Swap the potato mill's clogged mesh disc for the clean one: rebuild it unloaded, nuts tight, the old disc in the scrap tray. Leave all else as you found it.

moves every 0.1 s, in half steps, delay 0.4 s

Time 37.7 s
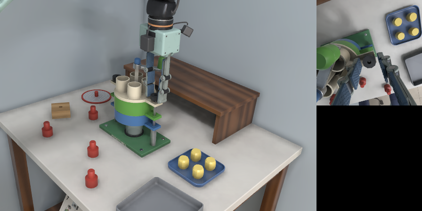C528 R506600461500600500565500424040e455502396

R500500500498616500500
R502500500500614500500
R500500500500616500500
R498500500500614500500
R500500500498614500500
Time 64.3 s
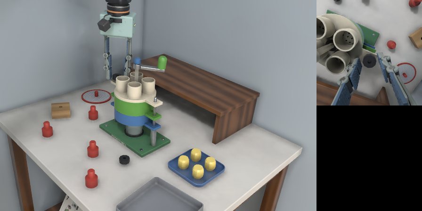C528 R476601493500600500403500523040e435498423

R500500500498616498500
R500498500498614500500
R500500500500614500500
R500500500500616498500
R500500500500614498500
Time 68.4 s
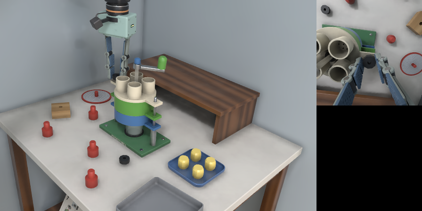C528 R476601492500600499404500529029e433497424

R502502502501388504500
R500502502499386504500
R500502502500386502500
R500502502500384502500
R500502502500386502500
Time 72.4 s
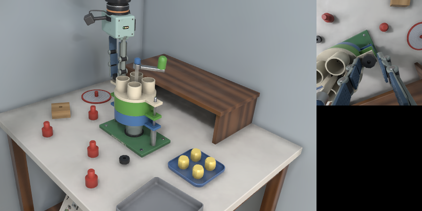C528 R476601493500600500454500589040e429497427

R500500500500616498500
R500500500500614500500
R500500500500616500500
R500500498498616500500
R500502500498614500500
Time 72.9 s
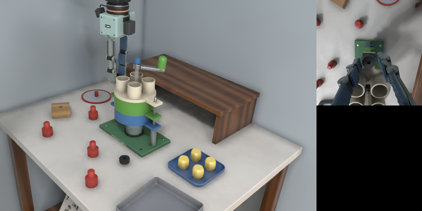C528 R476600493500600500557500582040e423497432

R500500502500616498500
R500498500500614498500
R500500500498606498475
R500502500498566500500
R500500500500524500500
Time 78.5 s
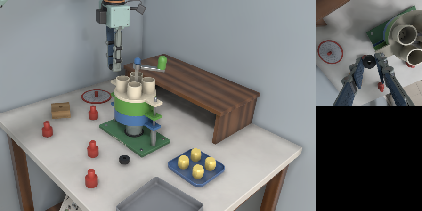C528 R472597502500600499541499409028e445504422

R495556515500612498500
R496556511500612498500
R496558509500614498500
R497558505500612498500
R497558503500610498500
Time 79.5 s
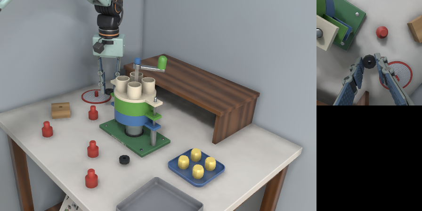C528 R467627512500600499402500521028e434516444

R500532500500524500500
R502516500
hold
hold
R498508500500500500514
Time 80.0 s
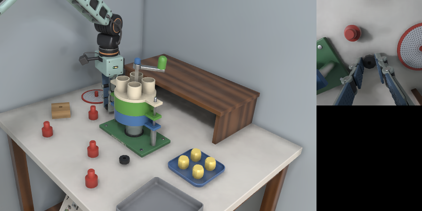C528 R467640513500600500448500585028e430521450

hold
hold
hold
hold
hold
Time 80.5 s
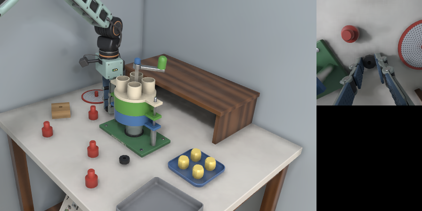C528 R467641513500600500450500586029e430522450

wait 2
R500482500
R500458500
R500428498500504500500
R500406498500510500500
R501392496500514500500
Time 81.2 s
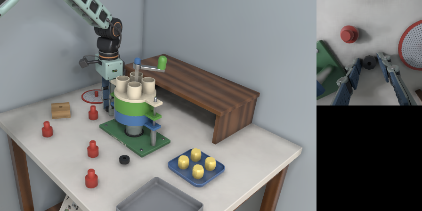C528 R467641513500600500450500587042e430521450

R501390494498516500500
R502392490498516502500
R501394486500516502540
R506396473500516500540
R507402459498516500540
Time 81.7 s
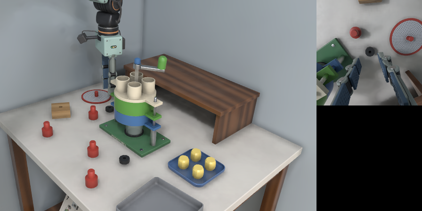C528 R467619512501600501457500590042e427512445

R514428433498516500540
R523458413500516502540
R540478408500514502540
R560488412498514500540
R575500424498516500527
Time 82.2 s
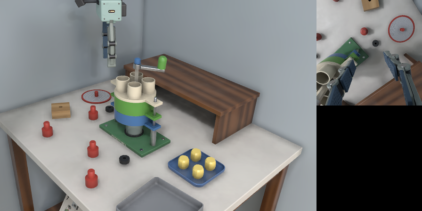C528 R468591504501600500471500596076e422499435

R582516440500516502500
R566550459500516502500
R542582474498514500500
R517588489498508498500
R505580497
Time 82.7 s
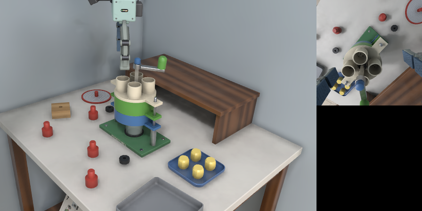C528 R483587482500600500485500599138e423491422

R500560500
R498542500
R498522500
R500508500
hold
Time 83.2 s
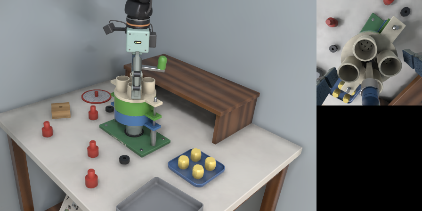C528 R491608477500600500493500600138e432498427

hold
R500498500500502500467
hold
R500500500500500500500
hold
hold
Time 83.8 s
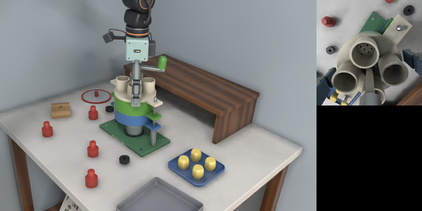C528 R491611477500600500493500600138e432499427

hold
hold
hold
R500476500
R500452500
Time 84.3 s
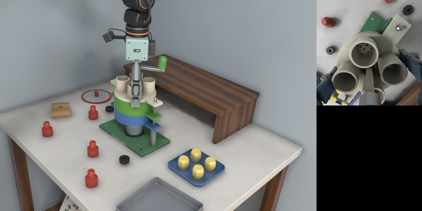C528 R491611477500600500494500600123e432498427

R500430500
R500424500
R500428502
R500442500
R500466500
R500486500
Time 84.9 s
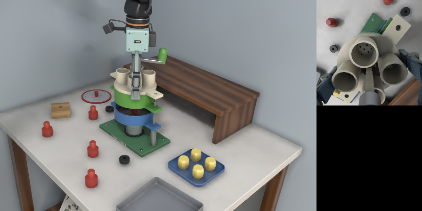C528 R491603477500600500494500600123e430496425

hold
hold
R482494488500506500500
R463494474500514500500
R444512457500522498500
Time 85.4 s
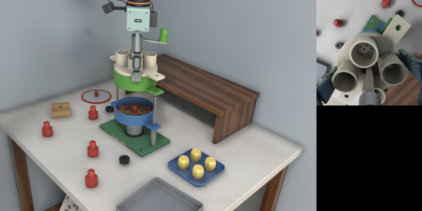C528 R491591477500600500494500600123e428493422

R429534450500528500500
R420550454500530502500
R415552466498530502500
R410554483498530500500
R409556497498530500500
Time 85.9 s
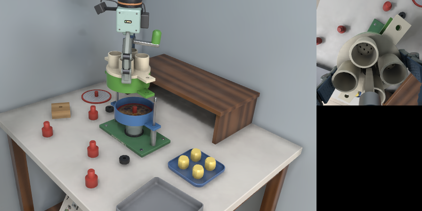C528 R484592472501600500504500600123e423488418

R415562506500528500500
R426572511500528502500
R447580509500528502500
R464588507500528500500
R481582502500524500500
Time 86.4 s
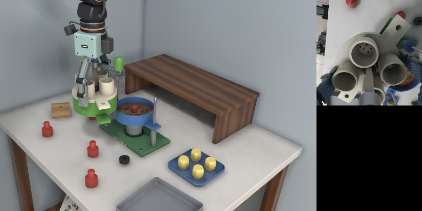C528 R461607464501600500532500595123e412483415

R492568500500520500500
R498546500
R498528500
R500510500500500500500
hold
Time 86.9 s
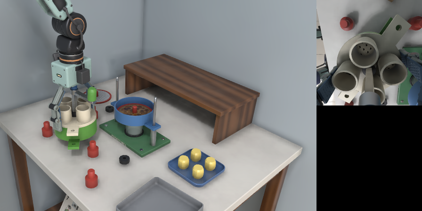C528 R448630467500600499555500583123e413490427

R500502500
hold
R500504500500500500515
hold
hold
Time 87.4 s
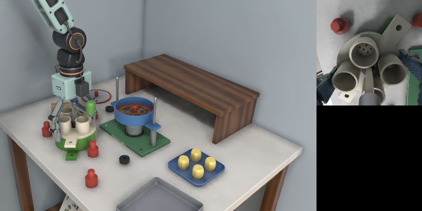C528 R447637467500600500559500581123e415494432

hold
hold
hold
R500482500
R500464500
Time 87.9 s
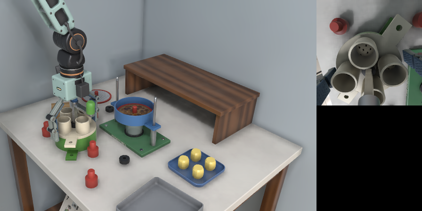C528 R447638467500600500559500580138e415494432

R498446500
R503434497500496500500
R521422488500474500500
R541420478500450502500
R564432467500440502500
R580448460500438502460
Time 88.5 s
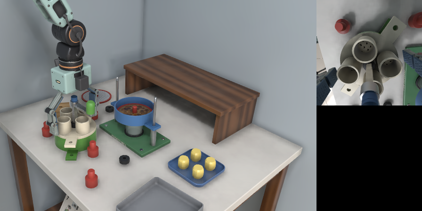C528 R447631467500600500559500581138e412490428

R591458468500438500460
R595460486500438500460
R591462515500438500460
R585464545500438500460
R573472569500438500460
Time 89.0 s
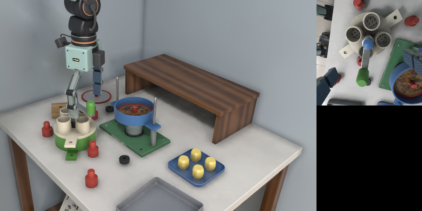C528 R460612460500600500521500598138e414484414

R561488576500440500460
R545520565500444498460
R532548544500452498500
R515554524502468498500
R506546509502480498500
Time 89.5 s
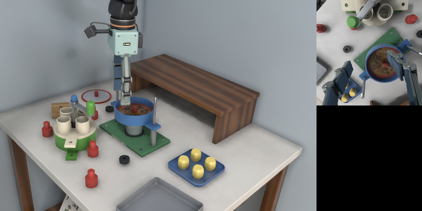C528 R484602466499600500463500593075e426489416

R498526500
hold
hold
R500498500500500500500
hold
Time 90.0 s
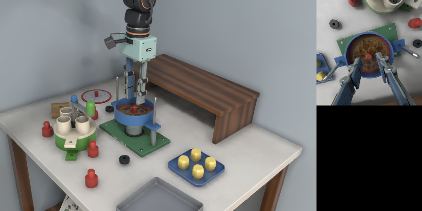C528 R491612477500600500430500572035e437499424

R502502500
R502516500
R500530500
R500532500
R500528500500500500466
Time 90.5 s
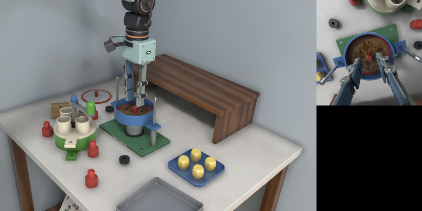C528 R491613477500600500430500572035e436499424

R500516500
hold
hold
hold
hold
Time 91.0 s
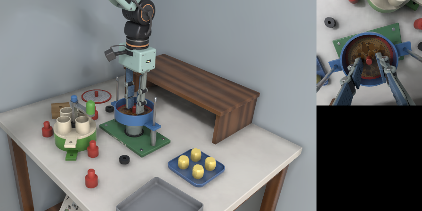C528 R491620477500600500430500572029e438502426

hold
hold
R500484500
R500466500
R500452500
R500444498
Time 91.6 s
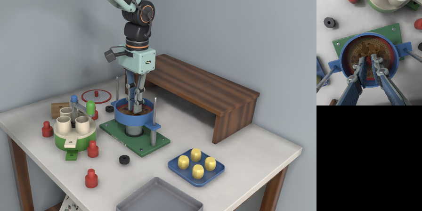C528 R491620477500600500430500572013e439502426

R502420492500508500500
R502396480500518500500
R501402449500522500500
R501436418500520502500
R504482396500520502500
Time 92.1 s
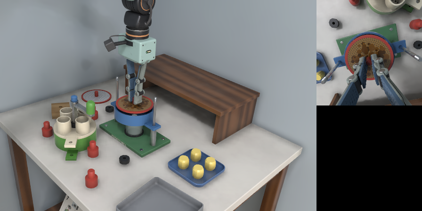C528 R491610477500600500430500572013e436498423

R505522389498520502500
R510546388498520500500
R514552388498520500500
R519554392500520500500
R527554393500520500500
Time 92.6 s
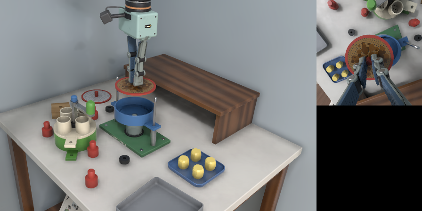C528 R492591460500600501444499583013e428487411

R534554397498522500500
R542554400498522500500
R548554402500520500500
R549552402500520500500
R548552410498518500500
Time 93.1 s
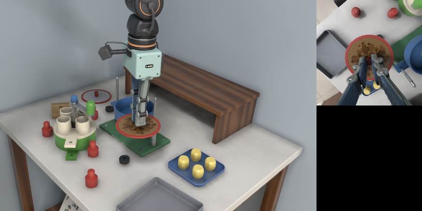C528 R497607427500600501463499593013e432486401

R540552427498516500500
R527552451498514498500
R516546471500510498500
R506526489
hold
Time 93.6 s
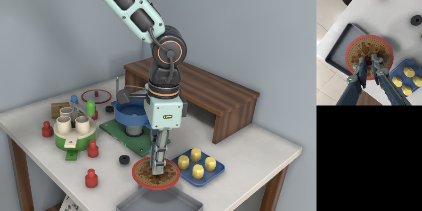C528 R509620404499600500480500598013e444492397

hold
hold
R492510498
R486524497498502500500
R488536497
